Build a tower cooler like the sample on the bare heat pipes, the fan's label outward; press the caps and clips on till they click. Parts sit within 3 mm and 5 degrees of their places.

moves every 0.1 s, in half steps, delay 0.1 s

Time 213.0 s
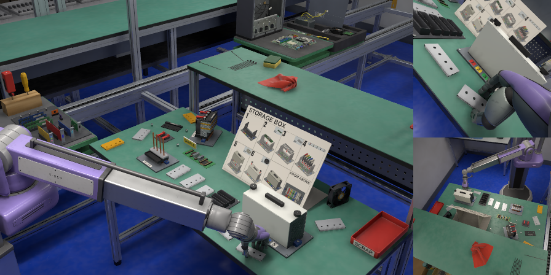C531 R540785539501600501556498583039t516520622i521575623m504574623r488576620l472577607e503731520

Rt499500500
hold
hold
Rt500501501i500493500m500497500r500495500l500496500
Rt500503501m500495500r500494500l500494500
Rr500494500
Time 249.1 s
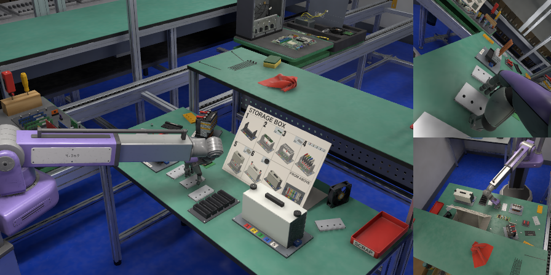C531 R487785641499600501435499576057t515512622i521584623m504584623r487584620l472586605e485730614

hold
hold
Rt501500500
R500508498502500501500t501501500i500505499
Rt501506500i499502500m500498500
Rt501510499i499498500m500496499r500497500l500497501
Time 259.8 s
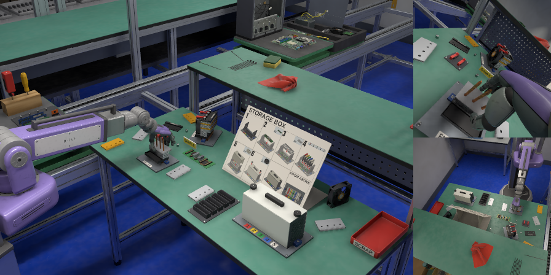C531 R450771684499600502571499571060t514511622i521586623m504586623r487599620l472597601e416717643

Rt501485500i500514496m500514500r500511497
Rt501486500i500513496m500512500r500509495l500508495
Rt500487499i500512495m500511499r500507496l500510492
Rt500490498i500509495m501509498r500509494
Ri500505497
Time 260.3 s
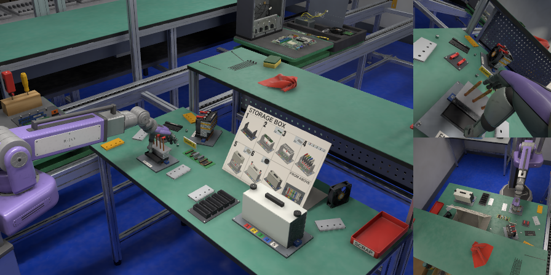C531 R450771684499600502571499571093t515491621i521606618m503604622r487613615l472609593e416717643

Ri500501499m500503499r500503498
Rt500499500i500499501r500499501l500499501
Ri500498501r500498502
R500496498r500497502l500498502
R500482498l500498502
R500458498r500497502l500497502
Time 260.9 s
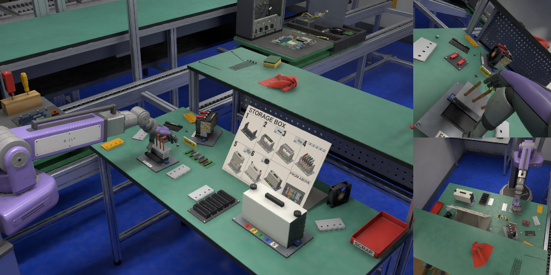C531 R450771684499600502571499571093t515486620i521607617m504609621r487615614l472610593e416716643

R500436500r500497502l500497502
R500418500r500497502
R496412507498498500500r500497501l500498502
R485414522498494499500r500497501
R473440546497488497500r500498501
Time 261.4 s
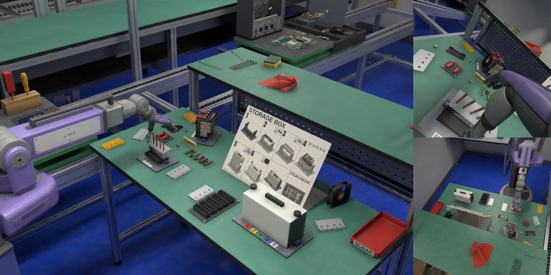C531 R449753686499600501570500571093t515487620i521607617m504609621r487611616l472606596e415700645

R458480571497482495500
R450518587495478495500
R447536592495476495500
R447542590495476495500
R445544590497476495500
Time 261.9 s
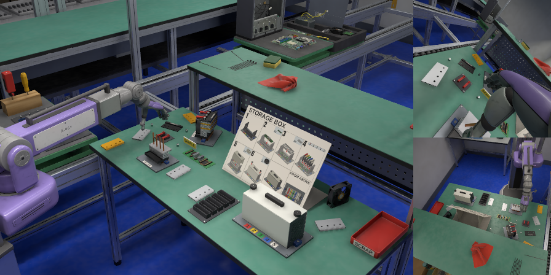C531 R439753705504600497557500582093t515487620i521607617m504609621r487609617l472605596e409702663

R447544590496478493500
R447544590498478492500
R449546585499478494500
R453552576499480494500
R463556559499484496500
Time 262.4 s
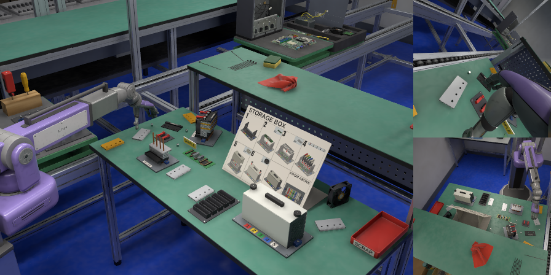C531 R426764728510599494540501592093t515487620i521607617m504609621r487609617l472605596e401713683

R474560542500488498500
R485554522
R494540508502496500500
R500524500
R501508498
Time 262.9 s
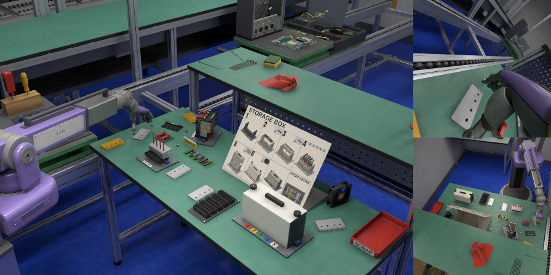C531 R421777736513599494533501594093t515487620i521607617m504609621r487609617l472605596e399722689

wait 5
R501496498
hold
hold
hold
R501512498500502500500
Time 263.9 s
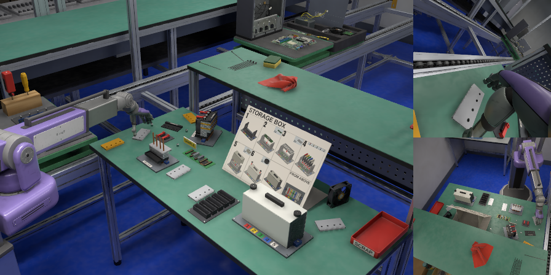C531 R421778736513599495532501595093t515487620i521607617m504609621r487609617l472605596e399723689

R504528499498504499500
R504532499
R504528499500502500500
R502522500
R501518498
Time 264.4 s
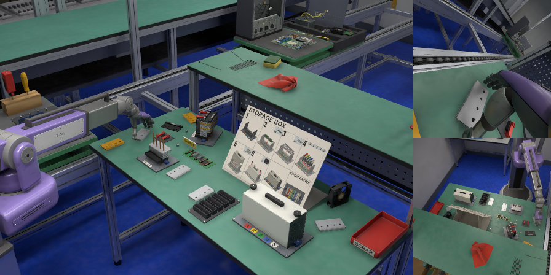C531 R422785736513599494534501594093t515487620i521607617m504609621r487609617l472605596e399729690

R500510498
hold
hold
Rt500503502i500499501m500497502r500497502l500495503
Rt501505502i500497502m500496502r500496502
Rm501495502r500495502
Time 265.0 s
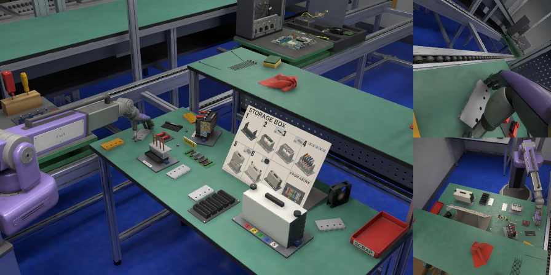C531 R422786737513599494535501594093t514486620i521607617m503608621r487609618l472604597e399730690

Rt501506501i500496502m501494501r500496501
Ri500498501
Ri500501499
Rt500503501i500499500m500499500r500498500l499503498
Rt500507501i500497501m500498500r500499500
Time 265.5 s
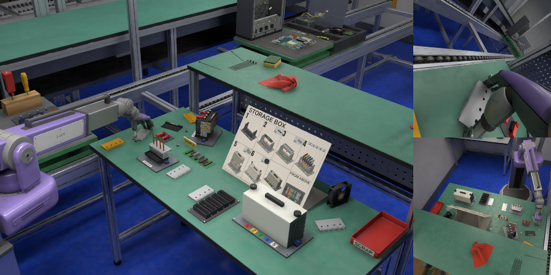C531 R422786736513599494535501594093t515489621i521604619m504606622r488603620l472600599e399730690

Rt501512502i500494502m500497501
Rt501513502r500499500l500502499
hold
Rm500496501
Rt501513502i500494502m500495501r500498500l500499501
hold
Rl500498501
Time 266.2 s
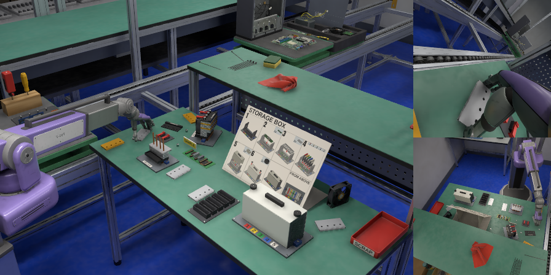C531 R422786736513599494535502594093t515490622i521602620m504605622r488600620l471604597e399730690

Rr500498501l498502499
Rm500497501r499506498
Rl498504498
hold
Rr500506498
Rm500498501l500501499
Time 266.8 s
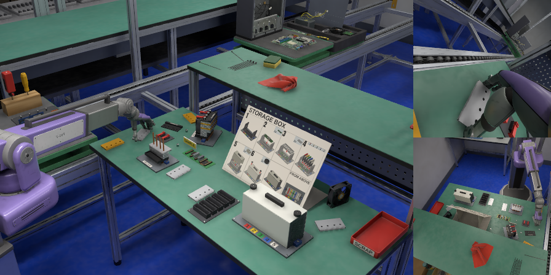C531 R422786736513599494535501594093t515490622i521602620m504604623r487606618l469607595e399730690

hold
hold
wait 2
R501498498
R501490498
R501480498r500502499l499501499
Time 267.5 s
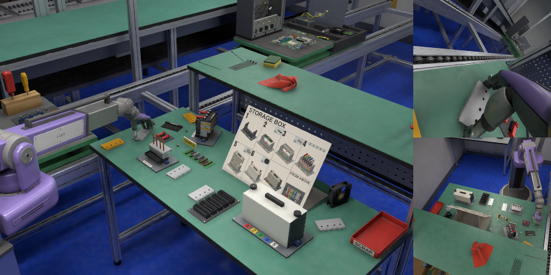C531 R422786736513599494534501594093t515491622i521602620m504603624r487610616l469607595e399729690

R501472498i500495501
R500470498
R500472500
R500480498
hold
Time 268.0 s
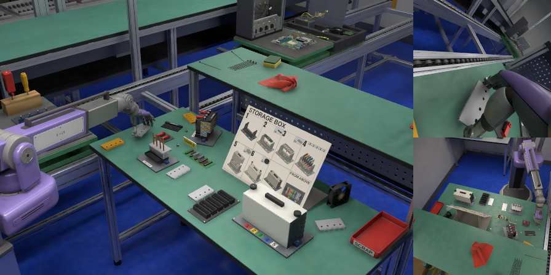C531 R422780737513599494534501594093t515492622i521602619m504604624r487612615l468608594e399724690

hold
hold
R506492490500510500500
R510484481500520500500
R516476473500530500500
R519472468500536500500
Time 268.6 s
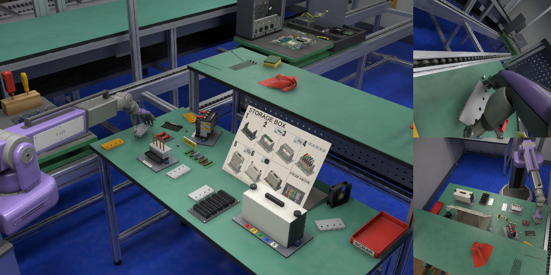C531 R423778734512599493543501590093t515492622i521602619m504604624r487612615l468608594e398722688

R520470464500538498500
R519468462500540498500
R519468462500540498500
R520468464500540500500
R520468464500540500500
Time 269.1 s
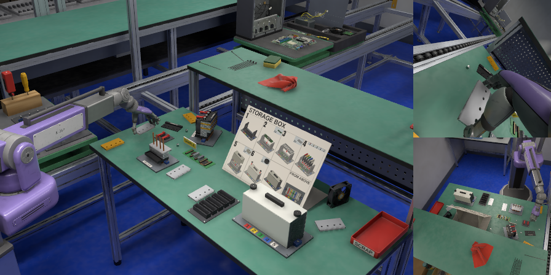C531 R428771725509599489571501571093t515492622i521602619m504604624r487612615l468608594e396716685

R520470464500540498500
R522470464500540498500
R522470464500540500500
R521468462498540500500
R519470462498540500500
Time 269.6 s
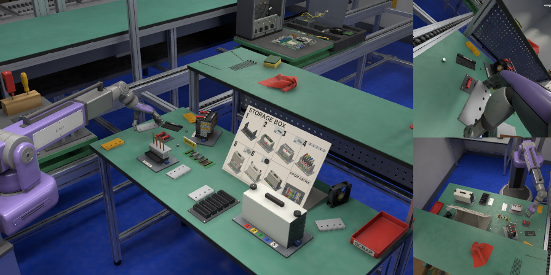C531 R433763716505599487591501542093t515492622i521602619m504604624r487612615l468608594e396710685

R519470462498542499500
R520470464500540498500
R522470464500540500500
R522468464500540500500
R520468464498540500500
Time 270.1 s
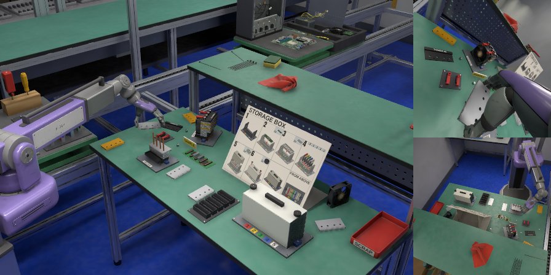C531 R438756707500599486600501507093t515492622i521602619m504604624r487612615l468608594e400704686

R519470462498540500500
R521470462498540500500
R522470464500540498500
R522470464500540498500
R519470462498540500500
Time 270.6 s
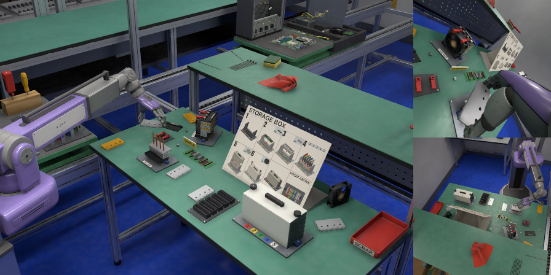C531 R442749699496599486597501476093t515492622i521602619m504604624r487612615l468608594e404699687

R519470462498538500500
R520472464498538500500
R518480466500536500500
R517486469500534500500
R517496469500532500500
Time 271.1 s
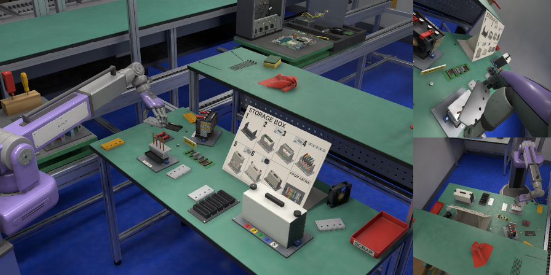C531 R447743690491599488582500442093t515492622i521602619m504604624r487612615l468608594e414693687

R515506471498530500500
R512524476498524500500
R510536481500518500500
R505538486500510500500
R502530493500504500500
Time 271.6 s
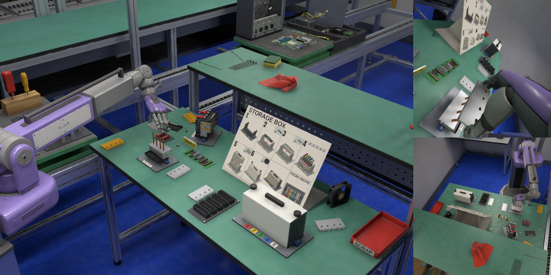C531 R450747684489599490568500426093t515492622i521602619m504604624r487612615l468608594e420697686

R501516498
hold
R500498498
hold
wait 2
R500504500
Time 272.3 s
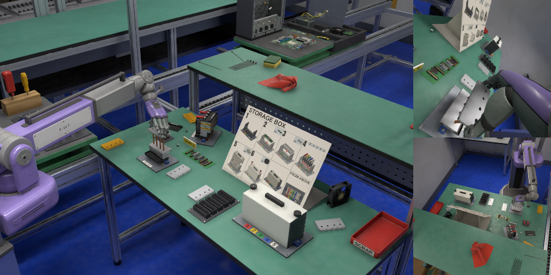C531 R450751684489599490566500425093t515492622i521602619m504604624r487612615l468608594e421700686

R500512502
R500514502
R500512500
R500510498
R500510498
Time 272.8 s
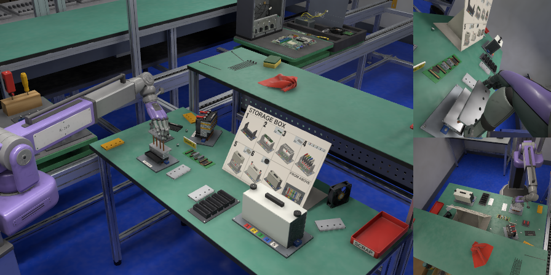C531 R450754684489599490566500425093t515492622i521602619m504604624r487612615l468608594e421703686

hold
hold
hold
R500508498
R500520498
R500536498
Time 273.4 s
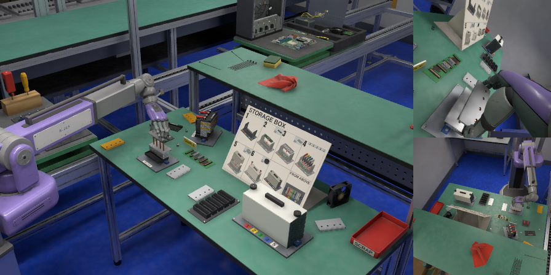C531 R450757684489599490566500425093t515492622i521602619m504604624r487612615l468608594e421706687

R501544498
R501546498
R500542498
R500530498
R500520498
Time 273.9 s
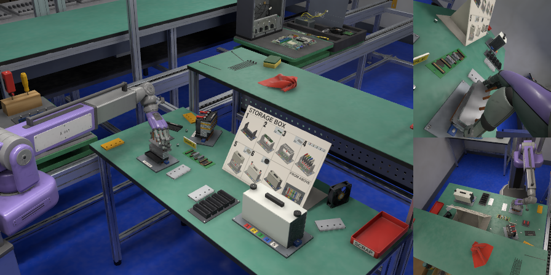C531 R450767684489599490566500425093t515492622i521603619m504604624r487612615l468608594e421714687

hold
R500502498
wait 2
Rt500509501i500496501m500499500
Rt500503500i500499500
Rt500499500i500501500m500501500
Rr500501499l500501499
Rt500499500m500501499r500502499
Rt500499500i500501500m500501499r500502499l500502498
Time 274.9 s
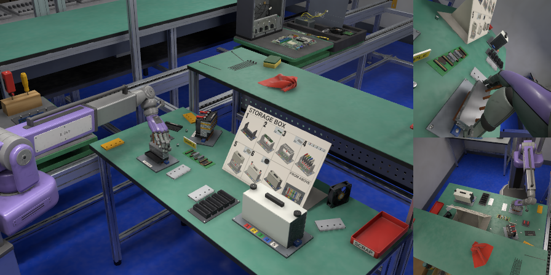C531 R450770684489599490566500425093t515490622i522604619m504605623r487613615l468609593e421716687

Rt500497499i500503498m500503498r500504498l500503497
Ri500503498r500503498
Rt500497499i500502499l501499501
Rr501500500l502495504
R500496498r501499501l503494504
Rr501498501l502496503
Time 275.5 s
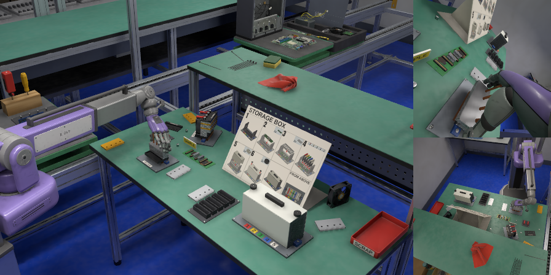C531 R450770684489599490566500425093t515486620i522607617m504608621r487616613l470608594e421716687

R500490498r500498502
R500470498m500501500r500498502
R498446499500498502500r500497502
R492422502500496502500
R487410505500490500500r500497501
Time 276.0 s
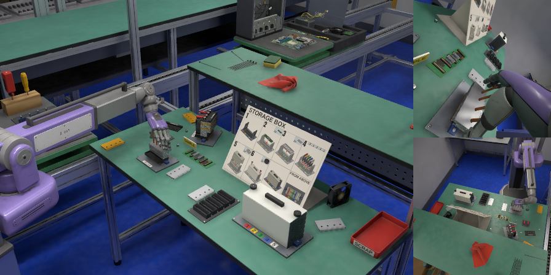C531 R450762685488599490567501426093t515486620i522607617m504609621r488612616l471606596e420708687

R476408510500482500500r500497501
R464422513500474500500r500498501
R455446518500466500500r500499501
R452474521500464500500
R448496524502462500500
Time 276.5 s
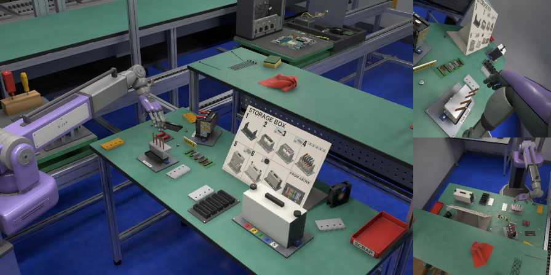C531 R442744689491599488581501441093t515486620i522607617m504609621r488609617l471606596e408694686

R448512524502462500500
R446520522500460500500
R448524522500460500500
R446524522502460500500
R448524524502460501500
